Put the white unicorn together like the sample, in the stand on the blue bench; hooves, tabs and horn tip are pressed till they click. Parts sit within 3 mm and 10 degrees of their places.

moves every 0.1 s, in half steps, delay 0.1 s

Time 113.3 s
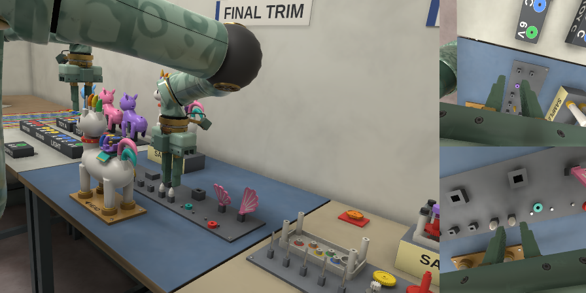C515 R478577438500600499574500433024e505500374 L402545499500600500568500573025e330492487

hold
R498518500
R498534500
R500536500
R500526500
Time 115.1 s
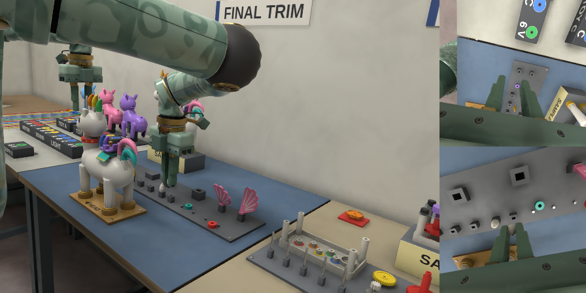C515 R473569438500600500574500433011e505496375 L402545499500600500568500573025e330492487

R443412499
R442412497
R440410497500498500500
R440414497
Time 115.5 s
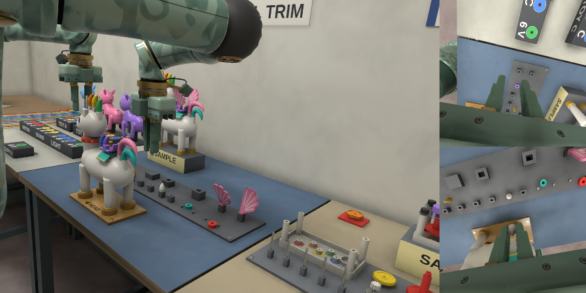C515 R462552438500600500574500433011e504486379 L402545499500600500568500573025e330492487

R438416498
R438416498498500500500
R438418498
R442428497e471466528
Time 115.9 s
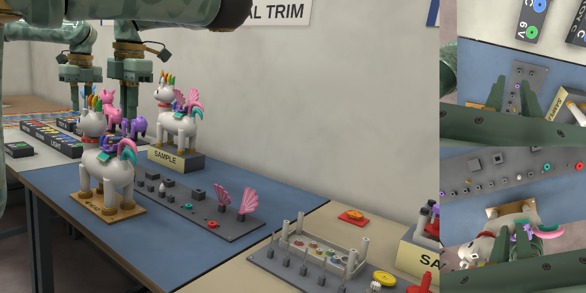C515 R447532438501600500574499433011e498475385 L402545499500600500568500573025e330492487

R442442497
R436464498
R428484498
R434508496
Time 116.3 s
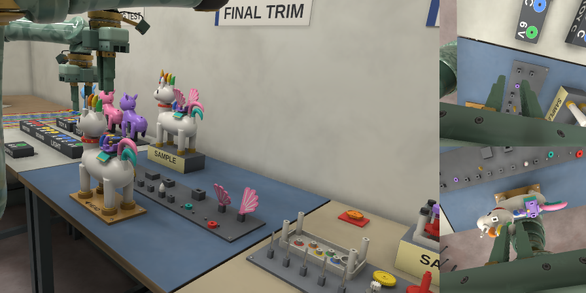C515 R435523437501600499574499433011e491471392 L402545499500600500568500573025e330492487

R453528497498498500500
R475538499
R494536499
R500522500
